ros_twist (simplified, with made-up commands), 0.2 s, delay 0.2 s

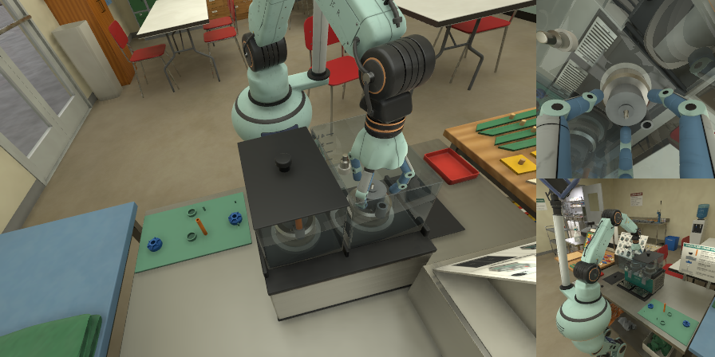R 540 95 989, 1 0 -100, 98 21 1, 70, tips 0 -43 147, 37 22 147, -37 22 147. Base. Camera 868 -132 1418, -71 5 -70, 21 97 -15

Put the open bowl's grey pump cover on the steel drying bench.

twist: {linear: {x: 0.000, y: 0.000, z: 0.000}, angular: {x: 0.00, y: 0.00, z: 0.00}}
gripper: {position: 0.054}
thumb: {thumb_x: 0.000, thumb_y: 0.018, thumb_z: 0.000}
index: {index_x: -0.022, index_y: -0.008, index_z: 0.000}
middle: {middle_x: 0.022, middle_y: -0.008, middle_z: 0.000}
cmd_vel: {linear: {x: 0.000, y: 0.000}, angular: {z: 0.00}}
